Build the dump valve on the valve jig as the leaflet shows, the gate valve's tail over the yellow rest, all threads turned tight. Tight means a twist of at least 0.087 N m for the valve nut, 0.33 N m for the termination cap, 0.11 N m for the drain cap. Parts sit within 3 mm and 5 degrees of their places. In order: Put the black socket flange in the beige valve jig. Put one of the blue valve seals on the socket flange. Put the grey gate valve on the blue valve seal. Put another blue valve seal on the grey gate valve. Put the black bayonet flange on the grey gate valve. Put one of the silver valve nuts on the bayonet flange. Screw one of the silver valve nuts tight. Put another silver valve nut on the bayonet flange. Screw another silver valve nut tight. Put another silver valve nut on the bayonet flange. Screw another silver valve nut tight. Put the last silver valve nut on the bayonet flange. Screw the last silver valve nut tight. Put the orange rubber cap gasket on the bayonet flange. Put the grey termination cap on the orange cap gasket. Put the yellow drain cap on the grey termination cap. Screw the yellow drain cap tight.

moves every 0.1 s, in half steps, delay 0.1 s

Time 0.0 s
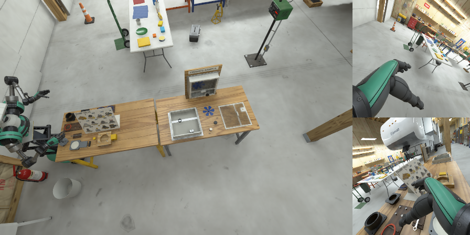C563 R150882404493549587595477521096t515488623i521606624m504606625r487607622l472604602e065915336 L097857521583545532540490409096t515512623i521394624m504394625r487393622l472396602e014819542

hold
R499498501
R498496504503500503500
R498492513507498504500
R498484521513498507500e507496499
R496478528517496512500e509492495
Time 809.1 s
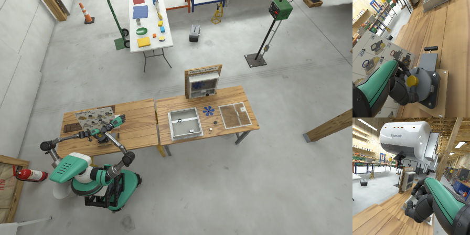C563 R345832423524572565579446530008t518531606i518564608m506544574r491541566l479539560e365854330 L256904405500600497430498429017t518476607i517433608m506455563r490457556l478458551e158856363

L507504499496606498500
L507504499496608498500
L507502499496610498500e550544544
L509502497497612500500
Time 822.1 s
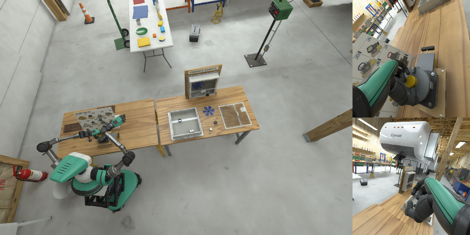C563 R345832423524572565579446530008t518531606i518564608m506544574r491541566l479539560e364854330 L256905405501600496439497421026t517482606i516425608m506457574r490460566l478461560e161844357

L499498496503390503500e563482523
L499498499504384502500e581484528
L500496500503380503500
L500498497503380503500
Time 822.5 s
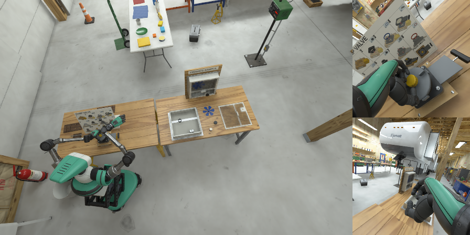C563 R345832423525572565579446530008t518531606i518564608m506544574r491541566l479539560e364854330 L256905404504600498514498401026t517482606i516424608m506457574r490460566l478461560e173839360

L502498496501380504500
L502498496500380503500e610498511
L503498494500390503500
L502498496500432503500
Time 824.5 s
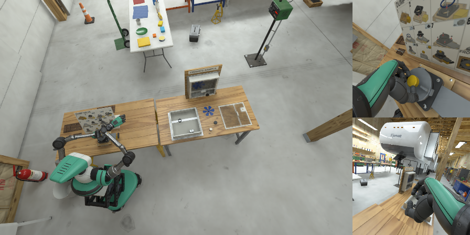C563 R345832423524572565579446530008t518531606i518564608m506544574r491541566l479539560e365854330 L256905404503600501593498464016t517476607i518432609m506457574r490460566l478461560e202838364

L499502501t500498498i501507496r500500497
L500500500501508499500t500496499i501506498m500500497l501499497
L500500500501542499500t501494499i501507498m500500497r500500497
L497500503500578500500m500500497r500500497l501500498e444488490
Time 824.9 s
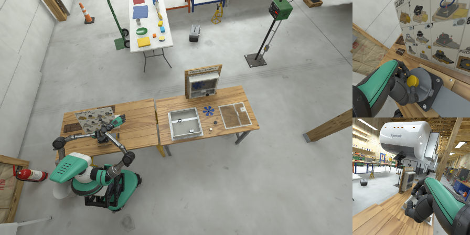C563 R345832423524572565579446530008t518531606i518564608m506544574r491541566l479539560e365854330 L256905404503600502592498462016t517476606i517433607m506457571r490460564l479460557e201838364

L498502504499598501500m500500497l500500498
L498502504499600499500t500495498i501508497m500500497r500500497l500500498
L500504506499600499500e408516493
L501504504499602499500m500500497r500499497l500499498
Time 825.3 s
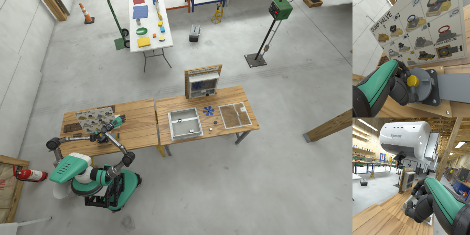C563 R345832423524572565579446530008t518531606i518564608m506544574r491541566l479539560e365854330 L256905404504600499544497410016t517476607i517433608m506457567r490460560l479460555e181838362

L501504504499602499500e407536492
L501504504499602499500m500500497r500499498l500499498
L503504503499602499500
L506506503499602499500m500499498r500499498l500499498e438560504
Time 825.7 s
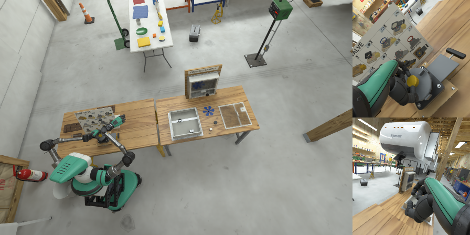C563 R345832423524572565579446530008t518531606i518564608m506544574r491541566l479539560e365854330 L256905405502600497473498404016t517476607i517433608m506457564r490459558l478459552e163847361

L507506502499602499500
L507506502497602500500
L507506502496602498500m500499500r499498499
L508504500496602498500e511554531
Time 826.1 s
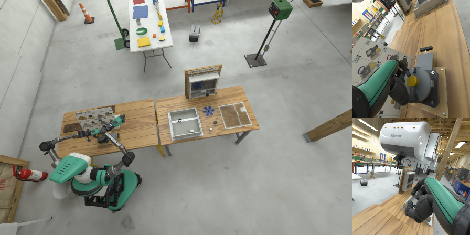C563 R345832423525572565579446530008t518531606i518564608m506544574r491541566l479539560e365854330 L256905406499600497421497439017t517476607i517433608m506456563r490459556l478458551e157856363

L507504499497602497500
L509504497497604497500
L509504497496604498500e563540545
L507502496496602498500e577524543
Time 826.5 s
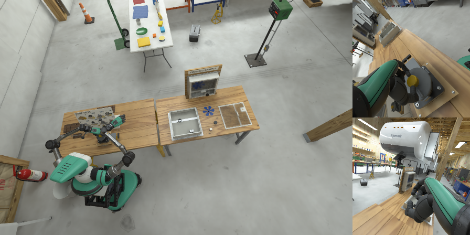C563 R345832423525572565579446530008t518531606i518564608m506544574r491541566l479539560e364854330 L256905406497600499400497507017t517476607i517433607m506455563r490457556l478458551e162867370

L507502496497602500500e585516538
L507502496497596500500e588514532
L507502496496562501500e562508519
L504502496496526501500
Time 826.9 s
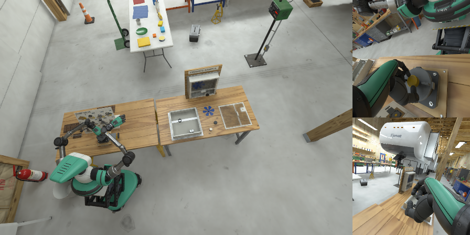C563 R345832423525572565579446530008t518531606i518564608m506544574r491541566l479539560e365854330 L257905406497600501429497571017t518476607i517433608m506455563r490457556l478458551e178871378

hold
hold
L503502497497510500500
L504502496497518500500
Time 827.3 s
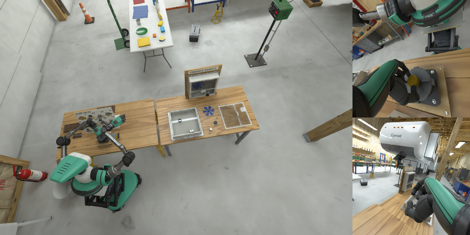C563 R345832423525572565579446530008t518531606i518564608m506544574r491541566l479539560e365854330 L257905405497600501438497579017t519476607i517433608m506455563r490457556l478458551e182871379

L504502496499524501500
L504500496499524501500t496494497i501507498
L504500496499524501500
L503500497499524501500
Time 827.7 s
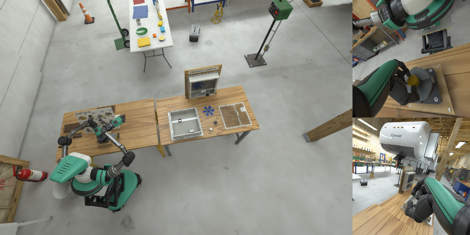C563 R345832423525572565579446530008t518531606i518564608m506544574r491541566l479539560e365854330 L257905405497600501450497587017t519476607i517433608m506455563r490457556l478458551e185872380

L502502496499526501500
L502502496499526501500e523496501
L502502496499526501500
L502500496497524503500
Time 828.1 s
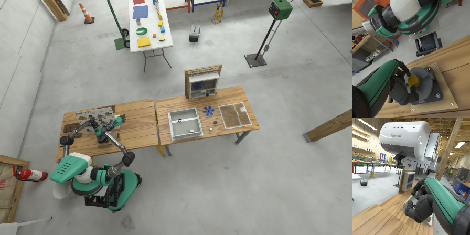C563 R345832423524572565579446530008t518531606i518564608m506544574r491541566l479539560e365854330 L258905405497600502466497594017t518476607i517433608m506455563r490457556l478458551e190871380

L500500494499524501500
L499500496499524501500
L499500496499526501500
L500500497499526501500e523488498
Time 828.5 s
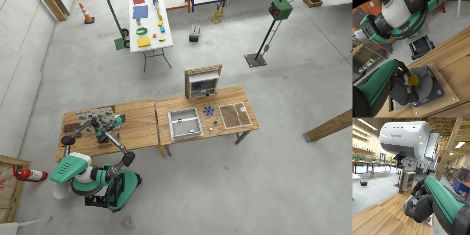C563 R345832423524572565579446530008t518531606i518564608m506544574r491541566l479539560e365854330 L258905405497600502483497598016t518475606i517433608m506455563r490457556l478458551e194871380

L500500497500526500500e520472495
L500500497500522500500e519466493
L497500497500514500500
hold
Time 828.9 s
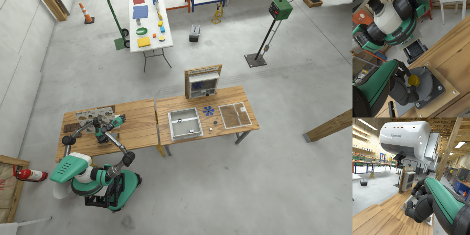C563 R345832423524572565579446530008t518531606i518564608m506544574r491541566l479539560e365854330 L258905405497600502500498600016t518475606i517432608m506455563r490457556l478458551e198867380

hold
L499500499
Lt498497499i502506498
Lt499499499i500502499
Lt500501500i500499500
Lt500502500
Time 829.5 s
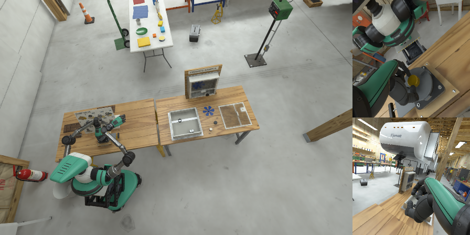C563 R345832423524572565579446530008t518531606i518564608m506544574r491541566l479539560e364854330 L257905405497600503502497600017t518476606i517432608m506455563r490457556l478458551e198866379

Lt500502500i500498500
Lt500503500i500498500
Lt499506500i499493499m500501502r500501501l500501501
Lt498506500m500501505r500501502l500500503
Lt498502500i499496499m500502507r500502506l500501503
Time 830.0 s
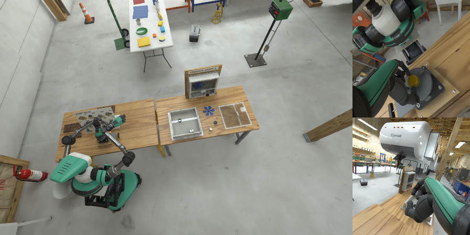C563 R345832423524572565579446530008t518531606i518564608m506544574r491541566l479539560e364854330 L257905404497600503502498600024t518481606i516427608m506455564r490458556l478458551e198866379

Lt499500500i500499500m500501507r500501504l501502506
Lm500500506r501503504l501502504
Lr500501505l500500503
Lm500500503l500500502
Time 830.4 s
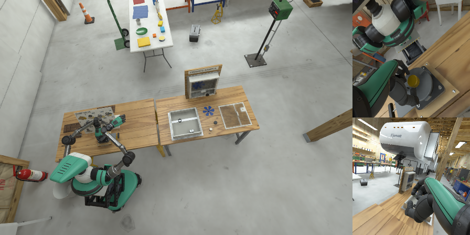C563 R345832423524572565579446530008t518531606i518564608m506544574r491541566l479539560e364854330 L257905404497600503502498600026t516482606i516424608m506456573r490461562l478460557e198866379

hold
Lm500500501
Lr500500501l501500501
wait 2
L501492499t500502500i500498500l500501501e503490497
L500480500e506480494
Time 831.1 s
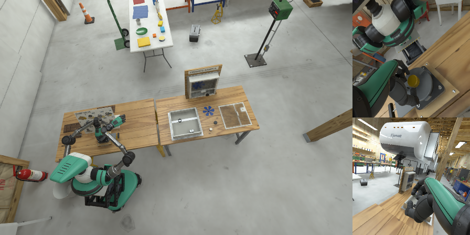C563 R345832423524572565579446530008t518531606i518564608m506544574r491541566l479539560e365854330 L257905404497600502502498600026t516482606i516424608m506457574r490460566l479460559e198866379

L497462500499498499500e506462489
Re500500500 L496448501497492497500e506454483
L491434505497480494500e496454484
L487428510495466491500e482472490
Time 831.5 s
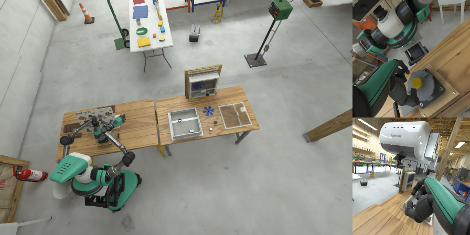C563 R345832423524572565579446530008t518531606i518564608m506544574r491541566l479539560e365854330 L257895405499600501496499600029t516483607i516423608m506457574r490460566l478461560e199857376

L478430515493450484500e449482490
L473442518492436480500e424498495
L473454518492428477500e398522495
L473466515495426477500e388540493
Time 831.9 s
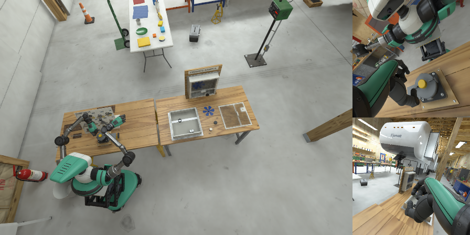C563 R345832423524572565579446530008t518531606i518564608m506544574r491541566l479539560e365854330 L253883408510599498461506592029t516483607i516422608m506457574r490460566l478461560e190855375

Re501500499 L473472515498424477500e384544483
L473478515499424479500e389534470
L474480514500422480500
L474484514500422483500
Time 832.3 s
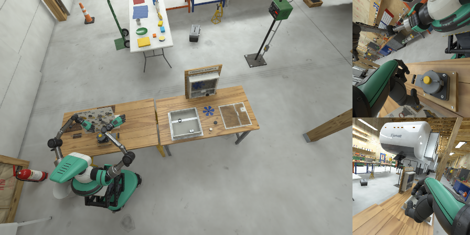C563 R345832423524572565579446530008t518531606i518564608m506544574r491541566l479539560e365854330 L248877412525597506421517559029t516483607i516422608m506457574r490460566l478461560e168863372

L476486515500422486500
L477488516500424486500
L478488515498424486500e435496438
L476490515498422486500e448486439
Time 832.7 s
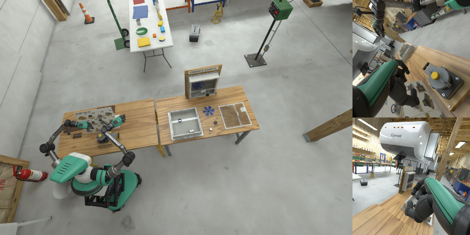C563 R345832423524572565579446530008t518531606i518564608m506544574r491541566l479539560e365854330 L243874416528594520404527508029t516483607i516422608m506457574r490460566l478461560e150865361

L476490515496422487500e458486444
L477490516496422484500e469486453
L476492518493422481500e478482460
L475492521495422480500e488476467
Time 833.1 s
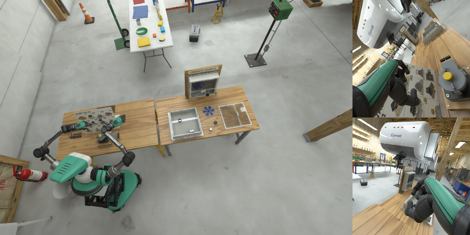C563 R345832423524572565579446530008t518531606i518564608m506544574r491541566l479539560e365854330 L237872420524592532422538450029t516483607i516422608m506457574r490460566l478461560e140861347

L474494519495422477500
L473496521496422476500
L473494521498422474500
L473494521501422472500e515490516
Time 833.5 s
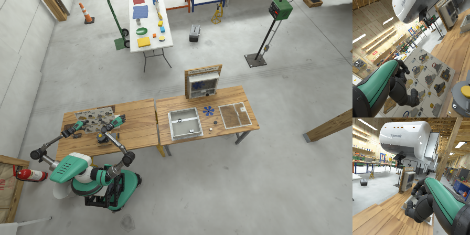C563 R345832423524572565579446530008t518531606i518564608m506544574r491541566l479539560e365854330 L232871424521589540467545417029t516483607i516422608m506457574r490460566l478461560e140857345

L471494522504422469500e519490523
L470496523508422468500e528480526
L467496523512424466500e536476529
L464498526516424468500e542474532
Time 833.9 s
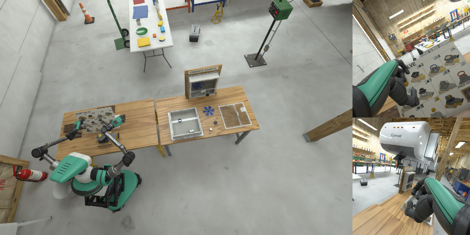C563 R345832423524572565579446530008t518531606i518564608m506544574r491541566l479539560e364854330 L226870428518584552519549415029t516483607i516422608m506457574r490460566l478461560e143856348

L463500527518430472500
L464498529518440478500
L470500523513458485500
L477500516509472492500
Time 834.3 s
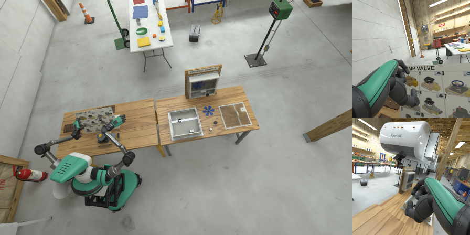C563 R345832423524572565579446530008t518531606i518564608m506544574r491541566l479539560e364854330 L219869435508574567563548439029t516483607i516422608m506457574r490460566l478461560e151852354

L487500507504486496500
L496498501501494499500
hold
L500500500
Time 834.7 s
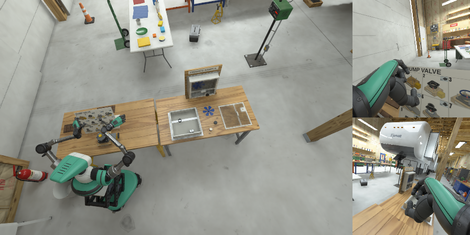C563 R345832423524572565579446530008t518531606i518564608m506544574r491541566l479539560e364854330 L216869436504572569569548446029t516483607i516422608m506457574r490460566l478461560e153852356

hold
hold
hold
hold
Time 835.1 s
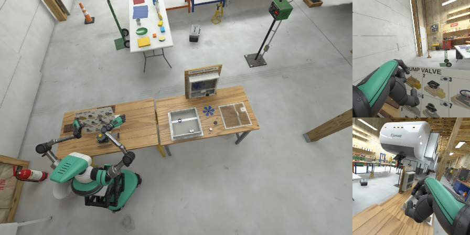C563 R345832423524572565579446530008t518531606i518564608m506544574r491541566l479539560e364854330 L216869436504572569569548446029t516483607i516422608m506457574r490460566l478461560e153852356

hold
hold
hold
hold
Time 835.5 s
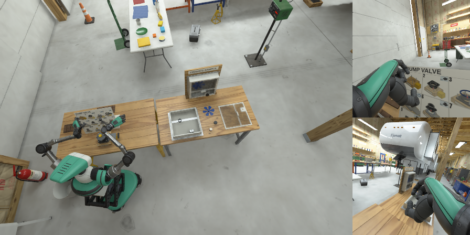C563 R345832423524572565579446530008t518531606i518564608m506544574r491541566l479539560e364854330 L216869436504572569569548446029t516483607i516422608m506457574r490460566l478461560e153852356

done
